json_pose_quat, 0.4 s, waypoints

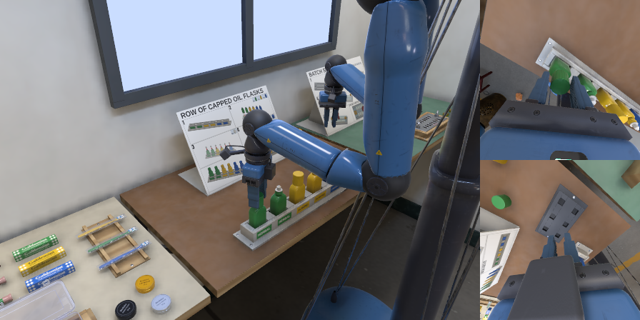R 300 -370 147, 0 0 -100, -92 -40 0, 19. L 340 176 128, 0 0 -100, 7 -100 0, 42. Base. Camera -23 905 710, 43 -76 -49, -87 -48 -2
{"right": {"position": [0.300, -0.370, 0.147], "rotation": [0.001, 0.836, -0.549, -0.001], "gripper": 0.019}, "left": {"position": [0.340, 0.176, 0.128], "rotation": [0.001, 0.999, 0.036, 0.000], "gripper": 0.042}, "base": [0.000, 0.000, 0.000]}

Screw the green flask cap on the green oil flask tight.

{"left": {"position": [0.339, 0.176, 0.130], "rotation": [0.001, 0.981, 0.196, 0.001], "gripper": 0.040}}
